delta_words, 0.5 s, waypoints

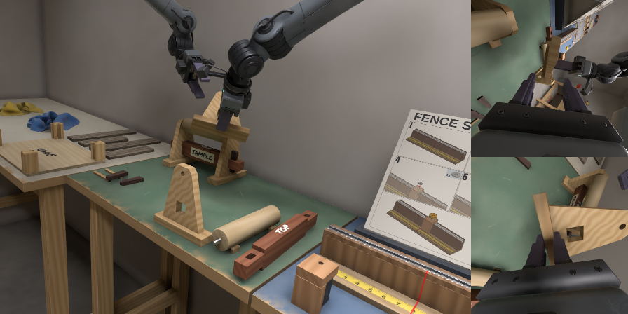R -17 194 952, -21 84 50, 2 -51 86, 19. L -92 118 1093, 45 54 -71, 21 -84 -50, 54. Base. Camera 418, 3 29 96, 100 -10 0

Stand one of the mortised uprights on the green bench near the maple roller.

R up 1 tipaway 0 close 19 L right 28 down 33 near 43
